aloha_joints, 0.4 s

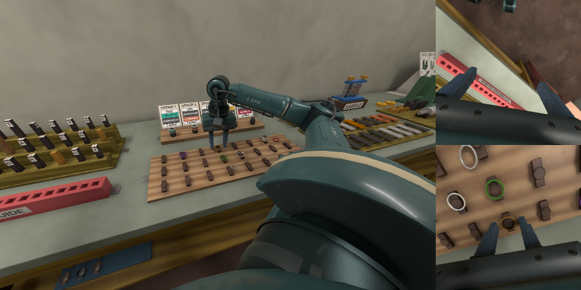R joints 80 79 -67 109 -88 103 -114, 394 -401 17, 0 0 -100, 58 81 0, 38. L joints 142 37 -116 91 129 -98 47, 427 196 207, 0 0 -100, 0 100 0, 110. Torso joints 334. Base. Head -48 35. Camera 89 -65 333, 55 -60 -57, -74 -67 0
[2.476, 0.652, -2.026, 1.595, 2.259, -1.712, 0.828, 1.00, 1.391, 1.371, -1.166, 1.894, -1.532, 1.794, -1.998, 0.35, 0.334, 0.000, 0.000, 0.000, -0.830, 0.611]

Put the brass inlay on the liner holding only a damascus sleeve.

[2.476, 0.652, -2.027, 1.595, 2.259, -1.712, 0.828, 1.00, 1.382, 1.373, -1.170, 1.897, -1.536, 1.783, -1.999, 0.35, 0.334, 0.000, 0.000, 0.000, -0.829, 0.611]
